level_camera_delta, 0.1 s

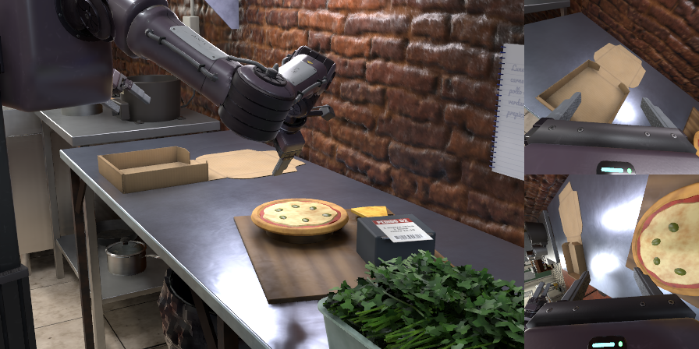R 16 342 1381, -26 72 65, 35 70 -63, 80. L -361 286 1735, 56 62 55, 81 -28 -51, 110. Base. Camera 519, 0 27 96, 100 1 0

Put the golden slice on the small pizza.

R538493504485526517500 L540486491489495500500
